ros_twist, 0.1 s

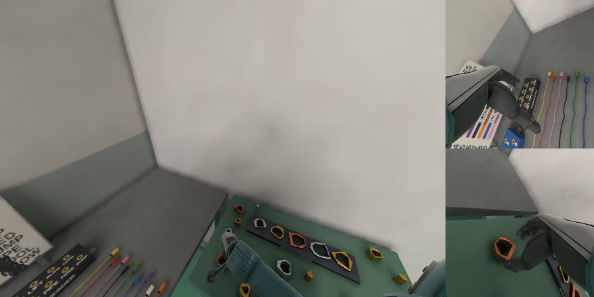R 361 -177 58, 1 0 -100, 97 -26 1, 63, tips 15 8 125, 24 86 125, 6 86 126. L 408 341 257, 0 0 -100, -100 0 0, 96, tips 15 12 123, 21 -106 124, 4 -106 125. Base. Head -25 30. Camera 108 -38 690, 79 -37 -50, -42 -91 0

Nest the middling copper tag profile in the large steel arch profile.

right_twist: {linear: {x: 0.004, y: 0.023, z: -0.040}, angular: {x: 0.00, y: 0.00, z: 0.00}}
right_gripper: {position: 0.061}
right_thumb: {thumb_x: 0.000, thumb_y: 0.026, thumb_z: 0.000}
right_index: {index_x: 0.000, index_y: -0.026, index_z: 0.000}
right_middle: {middle_x: 0.000, middle_y: -0.026, middle_z: 0.000}
left_twist: {linear: {x: 0.000, y: 0.000, z: 0.000}, angular: {x: 0.00, y: 0.00, z: 0.00}}
left_gripper: {position: 0.096}
left_thumb: {thumb_x: 0.000, thumb_y: 0.000, thumb_z: 0.000}
left_index: {index_x: 0.000, index_y: 0.000, index_z: 0.000}
left_middle: {middle_x: 0.000, middle_y: 0.000, middle_z: 0.000}
cmd_vel: {linear: {x: 0.000, y: 0.000}, angular: {z: 0.00}}
head: {pan: 0.00, tilt: 0.00}
